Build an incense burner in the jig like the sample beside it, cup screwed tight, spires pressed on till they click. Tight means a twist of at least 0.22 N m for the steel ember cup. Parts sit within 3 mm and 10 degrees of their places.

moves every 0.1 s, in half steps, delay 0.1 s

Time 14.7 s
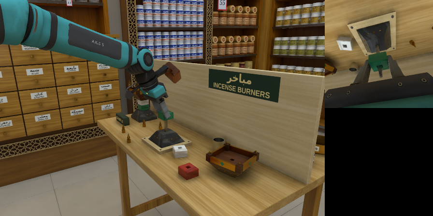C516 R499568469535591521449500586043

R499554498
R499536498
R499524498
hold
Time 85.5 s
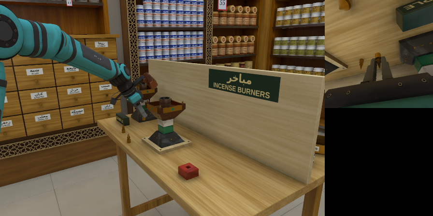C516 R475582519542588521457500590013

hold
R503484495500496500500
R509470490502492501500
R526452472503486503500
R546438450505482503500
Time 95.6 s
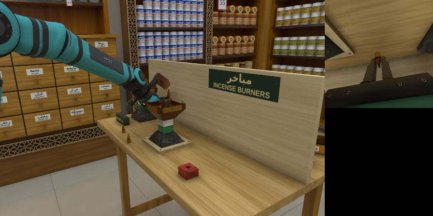C516 R495582509547583532444500583014

hold
R501482498501500498500
R505462497500502494500
R512428495499504489500
R520398493498506485500
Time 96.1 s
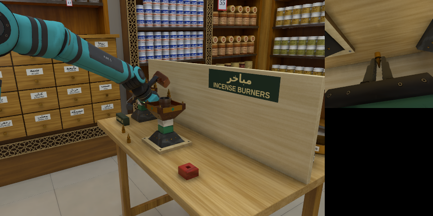C516 R495579509548582531444501583014

R532374488498506483500
R546364481498504483500
R560366468499500487500
R572374455500498492500
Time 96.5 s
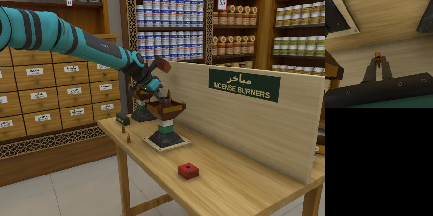C516 R501561507556578529447507584014

R576390433501494498500
R574408414499490502500
R562430390500488506500
R548448372500486508500
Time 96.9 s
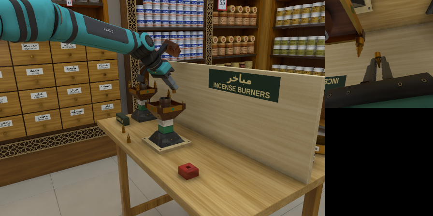C516 R512544497555577531444507582014

R530464363501486511500
R517476364501484513500
R509490380501484513500
R503504402499486512500
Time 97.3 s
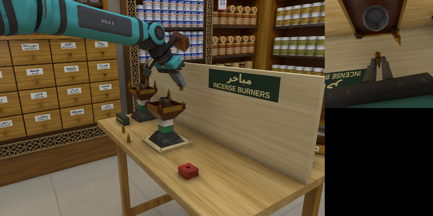C516 R518538476548580536437503577014

R498518435499490510500
R498528462498492508500
R496526482
R498520493499498502500
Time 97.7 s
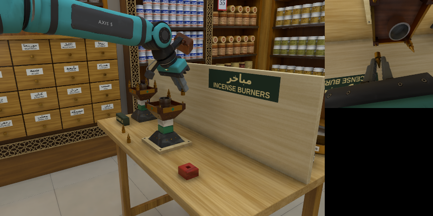C516 R518541466541583538432500573014

R497512497
hold
hold
hold
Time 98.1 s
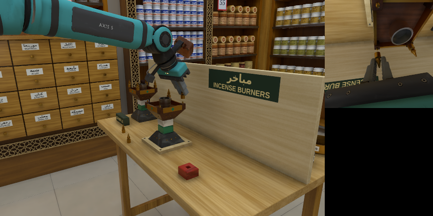C516 R518544466541583538432500573014

R498504499
R498512499
R498518499
R498518499
R498518499
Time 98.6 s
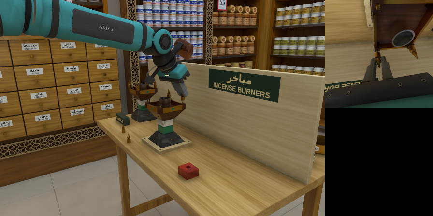C516 R518546466541583538432500573014

R498518499
R500520500
R501522502
R501522502
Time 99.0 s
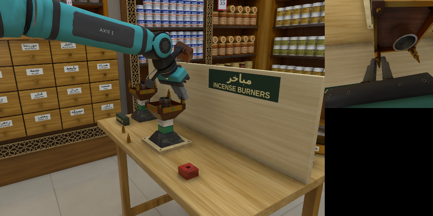C516 R518548466541583538432500573014

R503526503
R503526503
R503524503
R502516501
R499508498
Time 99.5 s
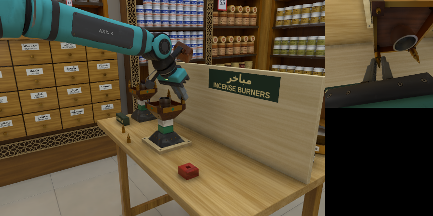C516 R518549466542582539432500573014

R499500498
R497494497
hold
hold
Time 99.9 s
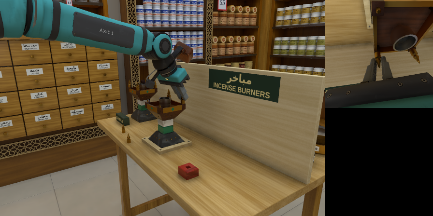C516 R517549466541583538432500573014

hold
R497494497500500500514
hold
hold
R499496498
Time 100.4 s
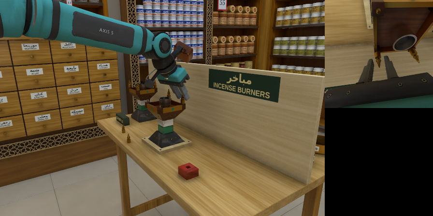C516 R517548466541583538432500573028

R501494498
R501482498
R494464498500500500505
R474444497498496501500
R446434494493492504500
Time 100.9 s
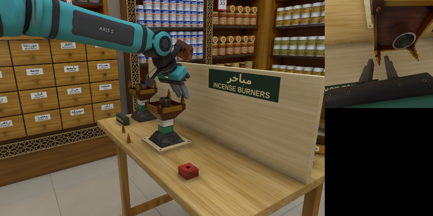C516 R517546466541583538432500573029

R407456492490488508500
R375486494487484509500
R356518495487484511500
R350534498487484511500
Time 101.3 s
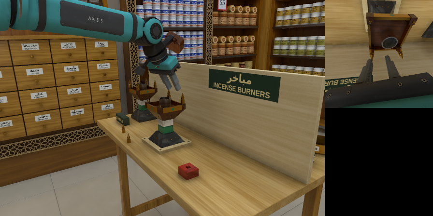C516 R506539465536586536428501569033

R351550500487484511500
R356564503487484511500
R369584511487484511500
R387602520489484511500
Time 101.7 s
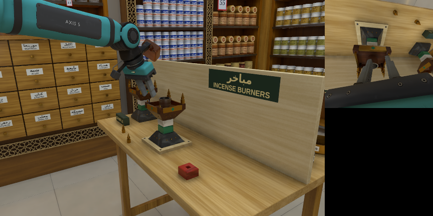C516 R483546465529590533422502563033

R407618525489484511500
R423624525491484510500
R442616522491486510500
R458600518494490509500
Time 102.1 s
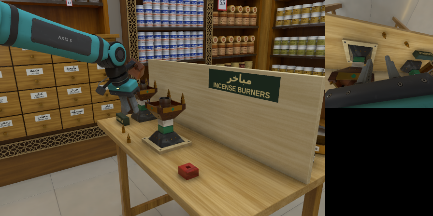C516 R467563469521593529417501556033

R474578512494492507500
R485558509
R491540504
R496526501499498502500
